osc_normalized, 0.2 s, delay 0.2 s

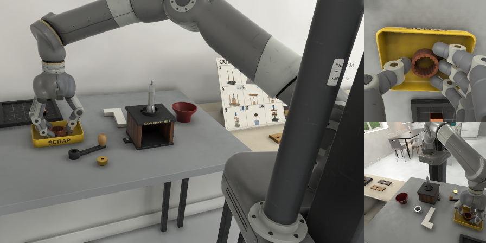R 498 576 34, 0 2 -100, -25 97 2, 42, tips 0 -34 176, 30 20 177, 0 31 179, -30 20 177. Camera -400 409 491, 88 -21 -43, -19 -98 9

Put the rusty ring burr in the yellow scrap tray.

[0.004, -0.008, 0.080, -0.001, 0.001, -0.028, 0.19, 0.000, -0.058, 0.000, 0.000, 0.100, 0.006, 0.000, 0.053, -0.006, 0.000, 0.092, 0.006]
